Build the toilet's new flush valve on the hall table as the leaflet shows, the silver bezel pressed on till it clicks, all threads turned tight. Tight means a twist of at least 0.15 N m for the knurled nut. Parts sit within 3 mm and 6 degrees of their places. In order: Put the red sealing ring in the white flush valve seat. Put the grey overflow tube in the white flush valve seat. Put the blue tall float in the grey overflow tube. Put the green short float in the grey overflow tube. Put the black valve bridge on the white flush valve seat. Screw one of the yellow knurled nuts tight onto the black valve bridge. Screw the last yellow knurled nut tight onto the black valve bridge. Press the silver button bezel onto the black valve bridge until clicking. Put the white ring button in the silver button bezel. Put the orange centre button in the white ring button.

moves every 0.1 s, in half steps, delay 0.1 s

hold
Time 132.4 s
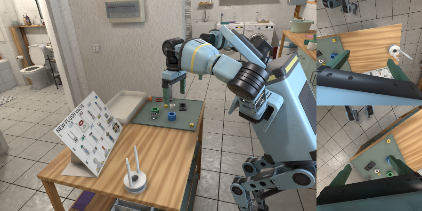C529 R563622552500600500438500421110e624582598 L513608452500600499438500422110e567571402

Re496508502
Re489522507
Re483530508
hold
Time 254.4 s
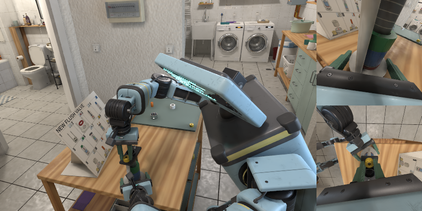C529 R461647404499600501403499525024e496598472 L463683417475530592596500526100e498638298

R500502500499610497500
R500502500499612497500
R500502500499610497500
R500502500499610497500
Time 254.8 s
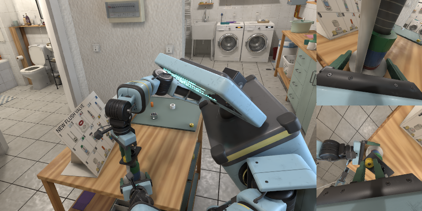C529 R461647404499600501453499588024e497595471 L463683417475530592596500526100e498638298

R500502500499610497500e510476495
R500502500498612499500
R500502500500612500500
R500504500500610500500
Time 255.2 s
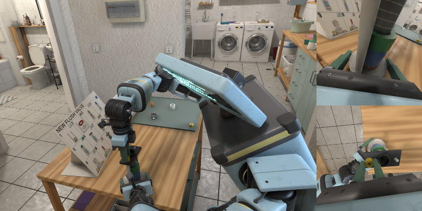C529 R461647404500600501534499594024e499590470 L463683417475530592596500526100e498638298

R501504498498610499500
R501504498498610499500
R501504498501610498500
R500504500501608498500
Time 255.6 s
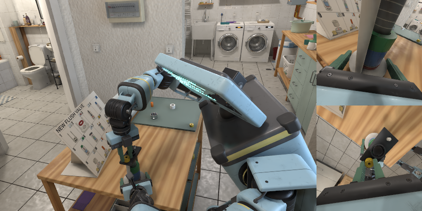C529 R461647404500600501592500538024e501585468 L463683417475530592596500526100e498638298

R500504500500584500500
R500504500500542500500
hold
hold
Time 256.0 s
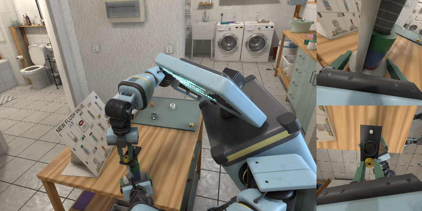C529 R461647404499600501600501500024e503583467 L463683417475530592596500526100e498638298

R500500500500500500500
hold
hold
hold
R500500500500500500500
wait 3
R500500500500500500512
hold
hold
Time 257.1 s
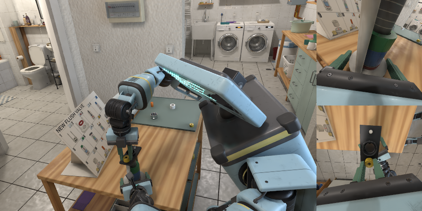C529 R461647404500600501600500499032e503583467 L463683417475530592596500526100e498638298

hold
hold
R497500501500470500500
R498500499500428500500
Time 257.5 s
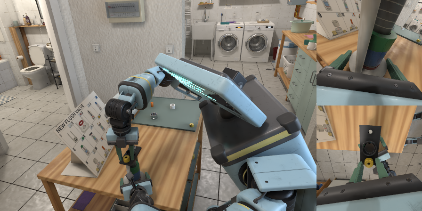C529 R461647404499600501600501508036e503584468 L463683417475530592596500526100e498638298

R500500500500404500500
R500498500500398500500
R499498502500398500500
R497498501500398500500
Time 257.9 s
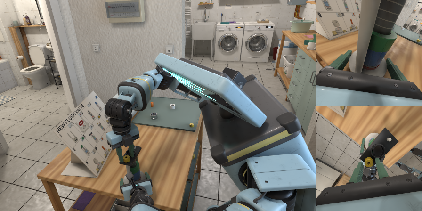C529 R461646404500600500568500574036e500589470 L463683417475530592597500526100e498638298

R498500499500398500500
R500500500500398500500e493514503
R500500500500398500500
R499500502500396500500
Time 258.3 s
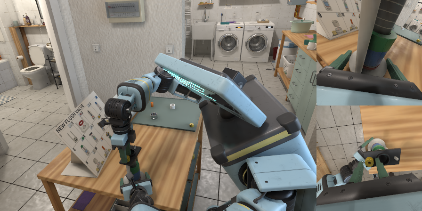C529 R461646404500600501497499600036e498592471 L463683417475530592596500526100e498638298

R497500501499396502500
R497500501499398502500
R500502500500398500500
R500502500500398500500e496510500
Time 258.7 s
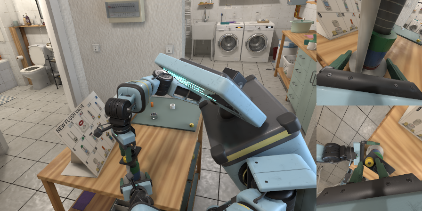C529 R461646404500600501428499569036e496597472 L463683417475530592597500526100e498638298

R498500499500396500500
R497500501500398500500
R500502500500398500500
R500500500499396502500
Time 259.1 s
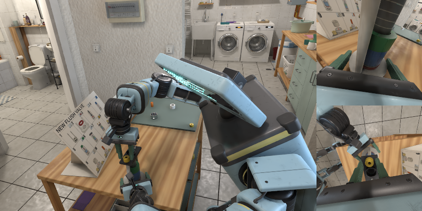C529 R461646404500600501400500499036e495600472 L463683417475530592596500526100e498638298

R499500502499396502500
R497500501500398500500
R498500499500398500500
R500502500500398500500e498504499
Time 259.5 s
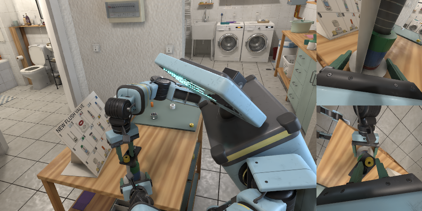C529 R461646404500600500430500429036e494604472 L463683417475530592596500526100e498638298

R500502500500398500500
R500500500500396500500
R498502499500396500500
R497504501500398500500
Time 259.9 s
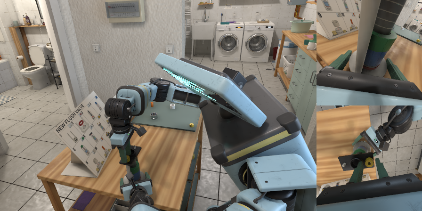C529 R461646404500600500500500400036e493605472 L463683417475530592596500526100e498638298

R497506501499398502500
R500504500499398502500
R500504500502424501500
R500502500500466500500
